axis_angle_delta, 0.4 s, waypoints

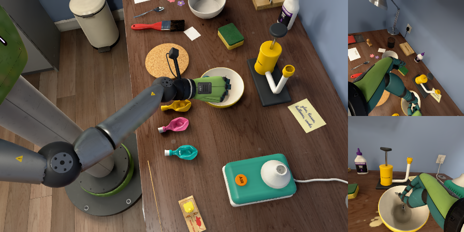R 590 271 83, 30 57 -76, 93 1 37, 0, tips 17 38 124, 17 52 125, 6 45 64, -10 42 57, -22 41 52. L 465 388 379, 76 -14 -63, 8 -95 30, 96, tips 15 12 123, 21 -106 124, 4 -106 125, -13 -107 122, -28 -104 102. Camera 631 -179 796, -21 38 -90, 95 30 -9

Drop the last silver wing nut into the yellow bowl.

right position: -0.3 0.6 -3.1; rotation: -0.46 -0.48 0.75 2.1; thumb: 0.1 0.5 -0.2; index: 0.0 -0.5 -0.2; middle: 0.0 -0.1 0.0; ring: 0.0 0.0 0.0; little: 0.0 0.0 0.0
left position: 0.0 0.0 0.0
